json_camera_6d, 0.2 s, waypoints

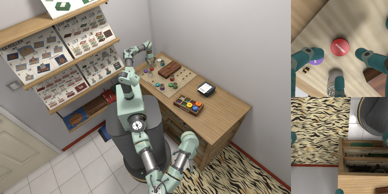R 255 370 1019, 14 63 76, -16 -75 65, 142, tips 0 -82 147, 71 41 147, -71 41 147. L 61 -382 1889, 14 63 76, 87 -44 21, 58, tips 0 37 147, 32 -18 147, -32 -18 146. Base. Camera 1306, -14 -63 -76
{"right": {"position": [0.255, 0.370, 1.019], "rotation": [-0.978, 0.210, 0.005, -0.157, -0.745, 0.648], "gripper": 0.142, "thumb": [0.000, -0.082, 0.147], "index": [0.071, 0.041, 0.147], "middle": [-0.071, 0.041, 0.147]}, "left": {"position": [0.061, -0.382, 1.889], "rotation": [-0.469, -0.638, 0.611, 0.873, -0.443, 0.207], "gripper": 0.058, "thumb": [0.000, 0.037, 0.147], "index": [0.032, -0.018, 0.147], "middle": [-0.032, -0.018, 0.146]}, "base": [0.000, 0.000, 0.000]}

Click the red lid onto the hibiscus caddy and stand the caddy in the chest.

{"right": {"position": [0.255, 0.370, 1.019], "rotation": [-0.978, 0.209, 0.005, -0.156, -0.745, 0.648], "gripper": 0.142, "thumb": [0.000, -0.082, 0.147], "index": [0.071, 0.041, 0.147], "middle": [-0.071, 0.041, 0.147]}, "left": {"position": [0.064, -0.366, 1.906], "rotation": [-0.469, -0.639, 0.610, 0.873, -0.443, 0.207], "gripper": 0.058, "thumb": [0.000, 0.037, 0.147], "index": [0.032, -0.018, 0.147], "middle": [-0.033, -0.019, 0.146]}, "base": [0.000, 0.000, 0.000]}
